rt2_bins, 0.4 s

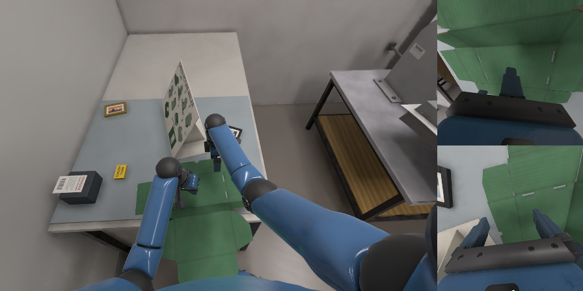R 605 -58 84, -5 0 -100, -100 0 5, 94. L 464 45 97, 8 -26 -96, 28 93 -23, 0. Base. Camera 110 -7 869, 59 -8 -81, -12 -99 0

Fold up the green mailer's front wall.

0 128 128 128 128 128 128 0 128 128 128 128 128 128 254 141 134 133
